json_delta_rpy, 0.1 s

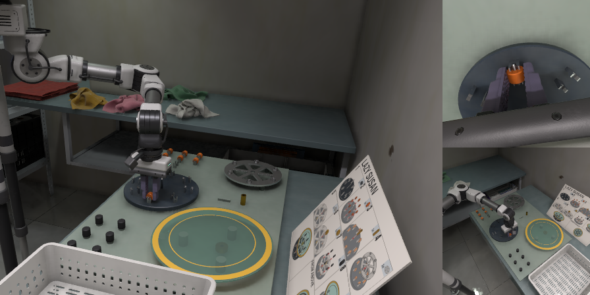R 532 -373 52, 0 0 -100, -80 60 0, 20. Base. Camera 313 -1303 579, 40 84 -36, 91 -40 7

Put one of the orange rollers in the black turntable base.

{"arm": {"position": {"x": 0.0, "y": 0.0, "z": -0.8}, "grip": 0.00}}
